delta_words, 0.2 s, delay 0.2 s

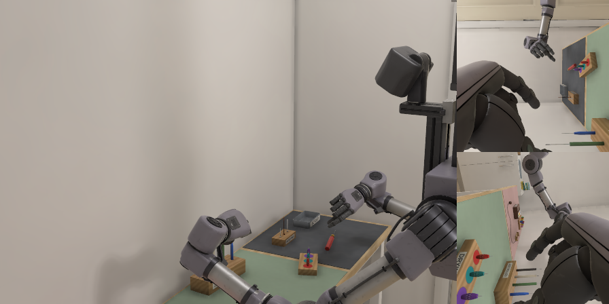R 325 741 1973, -80 60 -3, -20 -30 -93, 34, tips 15 12 125, 24 80 126, 5 43 74, -11 40 66, -27 38 59. L -5 651 1627, -22 54 81, -87 27 -42, 35, tips 15 -12 125, 23 -80 126, 5 -44 74, -11 -40 66, -27 -37 59. Base. Camera 882, 0 24 97, 100 2 0

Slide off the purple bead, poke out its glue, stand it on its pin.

done
